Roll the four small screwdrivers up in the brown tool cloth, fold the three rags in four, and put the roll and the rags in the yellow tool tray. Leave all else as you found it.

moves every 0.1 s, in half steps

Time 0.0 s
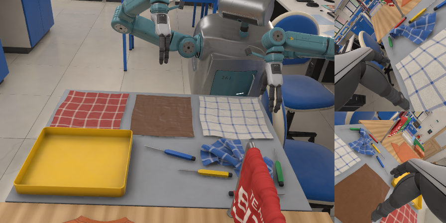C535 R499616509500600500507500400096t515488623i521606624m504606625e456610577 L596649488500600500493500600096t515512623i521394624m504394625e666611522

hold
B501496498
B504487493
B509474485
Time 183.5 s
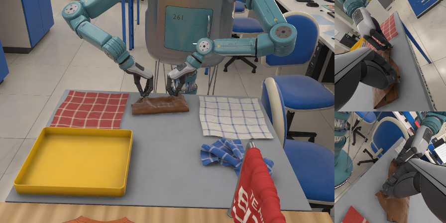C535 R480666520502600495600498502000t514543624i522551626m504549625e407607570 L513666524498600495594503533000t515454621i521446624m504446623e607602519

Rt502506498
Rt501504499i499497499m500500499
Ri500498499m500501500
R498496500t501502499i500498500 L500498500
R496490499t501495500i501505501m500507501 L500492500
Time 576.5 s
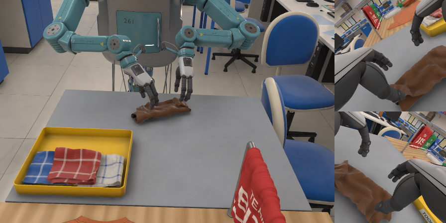C535 R487654490523597500552488415069t515504624i521589625m504589625e397618540 L516654503485597483473512595069t515496625i521411626m504411626e585615562

L500500498
R497500496 L499500496 B499499502
R495500493500502500500 L496500491500502500500 B497498504
R492500489500504500500 L493500487500504500500 B495497507
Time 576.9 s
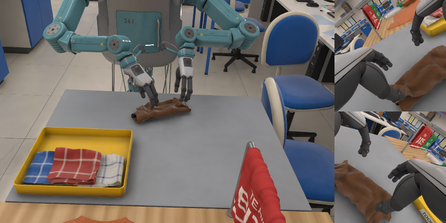C535 R487654490523597500552488415069t515504624i521589625m504589625e397618540 L516654503485597483473512595069t515496625i521411626m504411626e585616563

R491500485500504500500 L491498483500504500500 B494496509
R488498482500504500500 L490500478500504500500 B493495512
R486500478500506500500 L489500474500506500500 B491494514
R483500477500506500500 L488500470500506500500 B490493515
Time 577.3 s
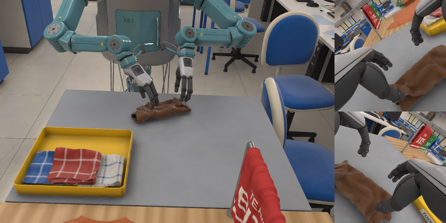C535 R487654490523597500552488415069t515504624i521589625m504589625e397618541 L516654503485597484473512596069t515496625i521411626m504411626e583616568

R483498477500506500500 L486498468498506500500 B489492516
R483500473500508500500 L485500464500508500500 B489492518
R480500471500508500500 L483500463500508500500 B488492519
R480500469498508500500 L484500460500508500500 B487491520
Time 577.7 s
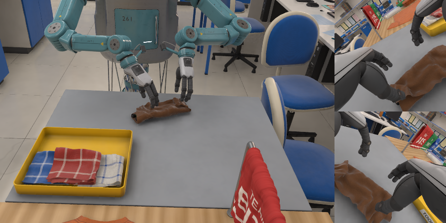C535 R487654490523597500552488415069t515504624i521589625m504589625e398617542 L516654503485597483473512595069t515496625i521411626m504411626e579616575

R480500469498508500500 L482500461500508500500 B487491520
R480500469500508500500 L482498461498508500500 B487491520
R480500469500508500500 L484500460498508500500e483492477 B488491519
R480500471500508500500 L485500464500508500500 B488491519
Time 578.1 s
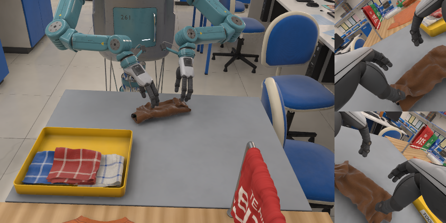C535 R488654490523597500552488415069t515504624i521589625m504589625e398616543 L517654503485597483473512595069t515496625i521411626m504411626e574615582

R480500471500508500500 L485500464500508500500 B488492518
R483500475500508500500 L485500466500506500500 B489493517
R485500476500508500500 L488500470500506500500 B490493516
R486500478500506500500 L489500474498506500500 B491494514
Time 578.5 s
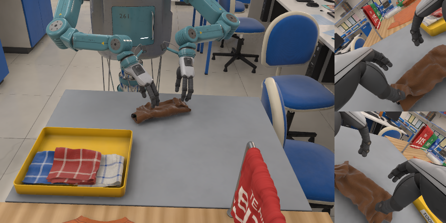C535 R488654490523597500552488415069t515504624i521589625m504589625e399615543 L517654503485597483473512595069t515496625i521411626m504411626e569615587

R486500480500504500500 L490500478498504500500 B492495512
R491500485500504500500 L492500481500504500500 B494495510
R494500489 L495500485 B495496507
R495500493 L496500491500502500500 B497498505
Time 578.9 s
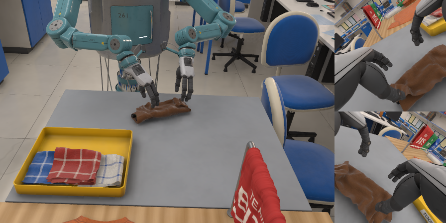C535 R488654490523597501552488415069t515504624i521589625m504589625e399615544 L517654503485597483472512595069t515496625i521411626m504411626e565614591

R497500496 L497500496
hold
hold
L500500500
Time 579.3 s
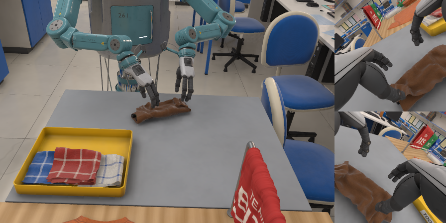C535 R488654490523597501552488416069t515504624i521589625m504589625e399615544 L517654503485597483472512595069t515496625i521411626m504411626e565614591

hold
hold
hold
R497502507496500499500t500504500i500496500m500497500 L497500507496500499500t500498500i500502500m500503500
R493504516491500496500t500510500i500491500m500491500 L492502512491500496500t500493500i500508500m500509500
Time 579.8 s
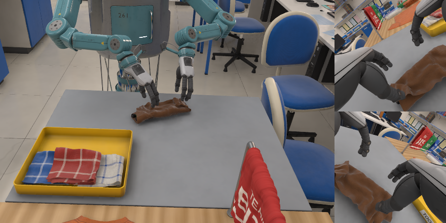C535 R488654491523597498552486416066t515506624i521586625m504587626e398615544 L517654504486597481473515595067t515495625i521412626m504413626e565615592

R489508527487502494500t500512500i500488500m500488500 L489504518489502494500t500490500i500511500m500512500
R487510529484502493500t500512500i500488500m500488500 L488504523484502493500t500490500i500511500m500512500
R488514533482500493500t500501500i500499500m500499500 L488504525482502491500t500490500i500506500m500506500
R488514533480500492500t500506499i500496499m500498499 L486504525480500492500t500492500i500506500m500505500
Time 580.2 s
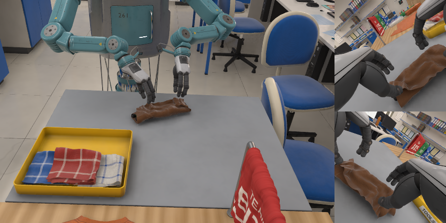C535 R485656496528595488551475418043t515517624i521575625m504576626e391621548 L515654507490595471475525593044t515484625i521424626m504425626e566618595

R487516529478502490500t500502500i500497500m500496500 L490506520478500492500t500498499i500504499m500503499
R490516524478500490500t500504500 L491508518478500492500m500502500
R494518520478500492500t500502500m500499500 L495508515478500492500t500498500i500502500m500501500
R495518517478500492500t501510499i500494499m500498499 L496508513480500490500t501491499i500505499m500503499
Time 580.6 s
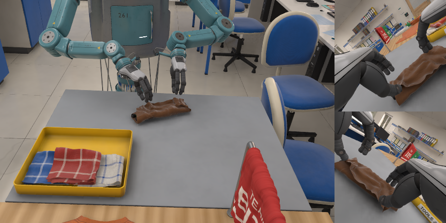C535 R483659502535589471548457424037t515521624i521572625m504573625e385630555 L513656511497589455477544587037t515480624i521428625m504428625e566623600

R497518515480500490500t500501500i499500500m500499500 L498510511480500490500t500499500i500499500m500501500
R496520513480500490500i500501500 L498512511478500492500t500501500m500499500e499516518
R496520511480500492500 L500512508480500492500i500497501
R498520509480500494500e497530535 L501512506482502491500
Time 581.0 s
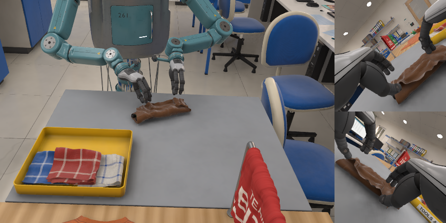C535 R483663504541581458544443431035t515522624i521572625m504572625e383638564 L513658513503581442481558579036t515479624i521427625m504428625e566627604

R499518506482500493500e500526531 L501510504484500493500
R499514504487500494500t500499500 L503510504487500494500
R499510504491500496500 L502506502489500496500
R500508502493500497500m500501500 L500504502493500497500
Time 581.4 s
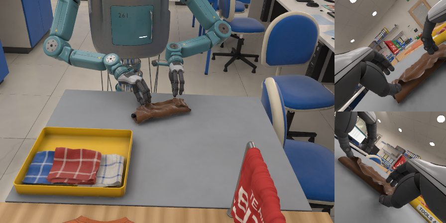C535 R483665505544576451542435437036t515521624i521572625m504572625e383642569 L513659513506575435483565574036t515479624i521427626m504427625e565630607

hold
hold
hold
R502500498 L501502496
R503502495 L504504491
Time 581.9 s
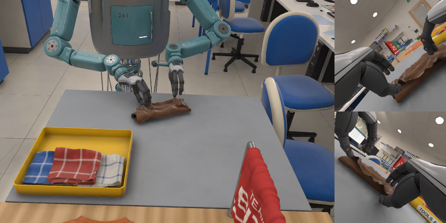C535 R483666504544575451542434437036t515521624i521572625m504573625e384643570 L513659513506575434483566574036t515479624i521427626m504427625e565630607

R504504491 L506506487
R506504489 L505506483
R507504484 L506506480
R507502482 L508504480
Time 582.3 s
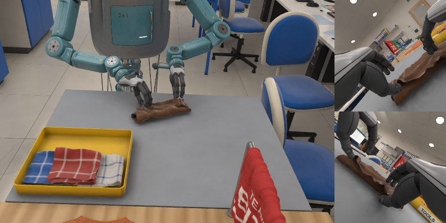C535 R484667502544575451542434437036t515521624i521572625m504573625e386643569 L514661509506575434483566574036t515479624i521427626m504427625e564630606

R507502482 L508502480
R507502482 L509502482
R507502482 L505502485
R508500486 L506502489
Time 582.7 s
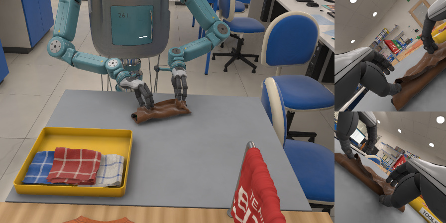C535 R486667498544575451542434437036t515522624i521572625m504573625e388642568 L516661506506575434483566574036t515479624i521427626m504427625e563630604

R504500489 L504500491
R503500493 L503500493
R501500496
Rt500498501
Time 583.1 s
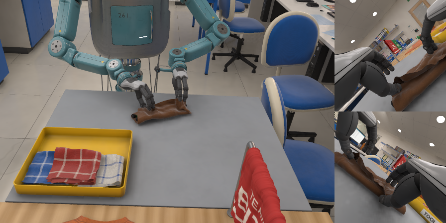C535 R486667497544575451542434437036t515522624i521572625m504573625e389642567 L517661504506575434483566574036t515479624i521427626m504427625e563630604

hold
hold
R500498500
R500496500 L500500498
R502490500 L500498498
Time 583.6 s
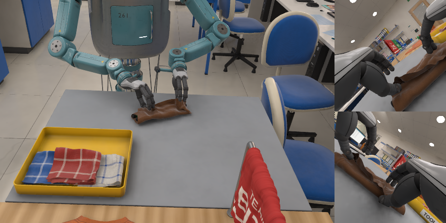C535 R486666496544575451542434437037t515520625i521572625m504573625e389642567 L517661504506575434483566574036t515479624i521427626m504427625e563630604

R502488500t500500499 L497496496
R502486498 L499496496
R504486497t500501500 L499498496
R506488497 L499498496
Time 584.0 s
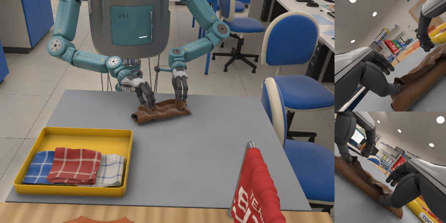C535 R487663496544575451542434437037t515521624i521572625m504573625e389641565 L516660503506575434483566574036t515479624i521427626m504427625e563630603

R506492497 L499498496
R503494495 L501498496
hold
R502498498
